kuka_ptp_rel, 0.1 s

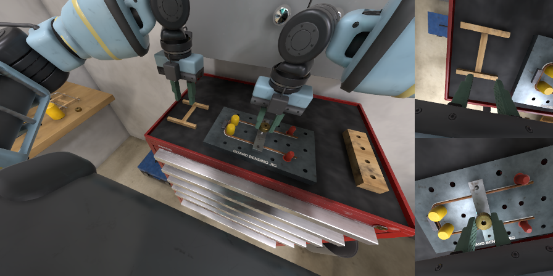R joints 137 14 -99 89 110 -86 75, 496 -22 67, 0 0 -100, -5 -100 0, 26. L joints 127 45 -81 102 100 -104 56, 497 224 94, 1 0 -100, -5 -100 0, 38. Torso joints 402. Base. Camera 186 28 342, 59 23 -77, 37 -93 0

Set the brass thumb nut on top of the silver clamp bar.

R: PTP_REL {A1 -0.27, A2 0.08, A3 -0.14, A4 0.32, A5 -0.29, A6 0.29, A7 0.20}
R: GRIP(0.0)
